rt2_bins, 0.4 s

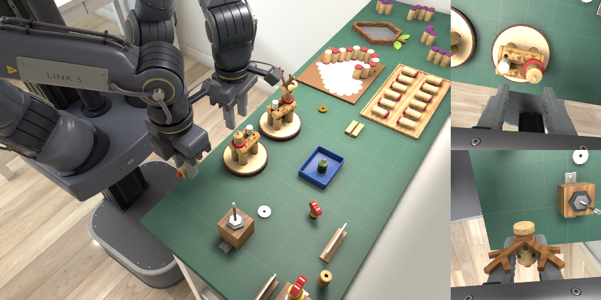R 428 -100 187, 0 0 -100, 99 -12 0, 21. L 422 81 163, 0 0 -100, 0 -100 0, 38. Base. Camera 728 -339 685, -40 49 -77, 82 56 -8

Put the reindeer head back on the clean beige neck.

0 128 195 130 128 128 128 254 89 184 138 128 128 128 168 128 128 128
